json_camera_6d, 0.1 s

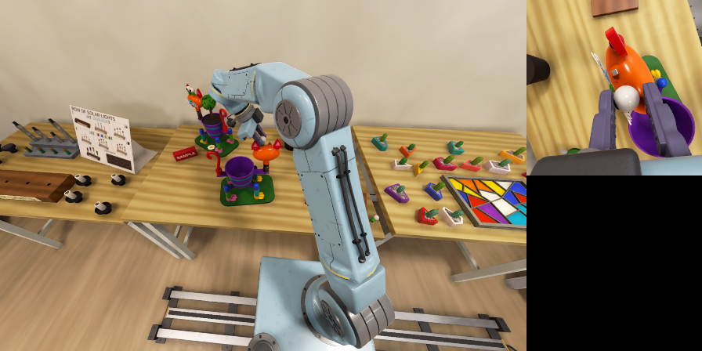R -3 -140 622, 55 58 60, -23 80 -56, 26. Base. Camera 695, 0 -63 -78
{"arm": {"position": [-0.003, -0.140, 0.622], "rotation": [0.805, -0.168, -0.569, -0.230, 0.796, -0.560], "gripper": 0.026}, "base": [0.000, 0.000, 0.000]}

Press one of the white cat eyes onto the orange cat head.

{"arm": {"position": [-0.002, -0.140, 0.622], "rotation": [0.805, -0.168, -0.569, -0.230, 0.796, -0.561], "gripper": 0.036}, "base": [0.000, 0.000, 0.000]}
